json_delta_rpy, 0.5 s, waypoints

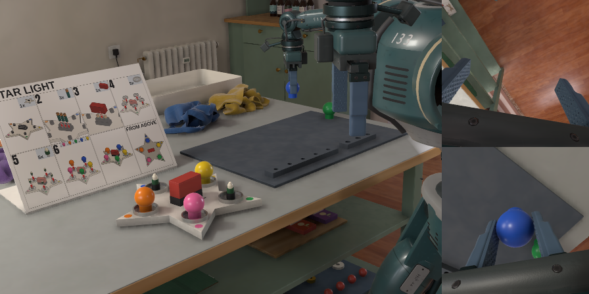R 224 -731 120, 0 2 -100, -3 -100 -2, 42. L 268 319 329, 0 0 -100, 0 100 0, 110. Base. Camera 438 1125 562, 1 -95 -32, -100 1 -5

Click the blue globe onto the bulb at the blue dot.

{"right": {"position": {"x": 116.1, "y": 162.1, "z": 0.4}, "rotation": {"roll": 3.0, "pitch": -0.3, "yaw": 0.0}, "grip": 0.29}, "left": {"position": {"x": 0.1, "y": -0.2, "z": -0.1}}, "base": {"forward": 0.1, "left": 0.2, "turn_left": 0.0}}
